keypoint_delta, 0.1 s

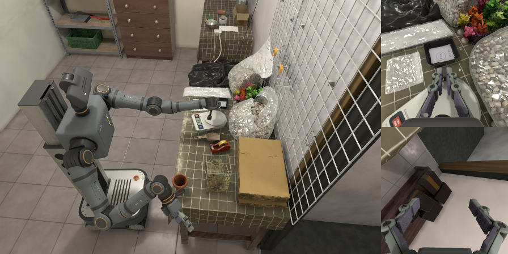R -25 1061 360, 48 72 -50, 48 -69 -54, 106. L 176 1057 1131, 30 71 64, 92 -2 -40, 7. Camera 1132, 0 75 67, 100 0 0

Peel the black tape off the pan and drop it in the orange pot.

R500500500498503502502497497 L495455489500511489490513489
